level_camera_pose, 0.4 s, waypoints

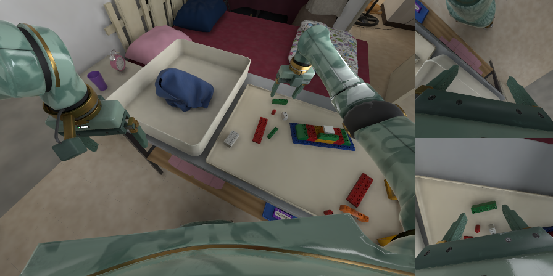R 324 455 484, 1 100 -1, 100 -1 -10, 80. L -213 317 170, 0 100 0, -100 0 -8, 110. Base. Camera 512, 0 86 51, 100 0 0
R581614371501600499600499490080 L447579293500600500400500492110 B500500500

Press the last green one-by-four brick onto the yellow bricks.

R581616371501600500600499490080
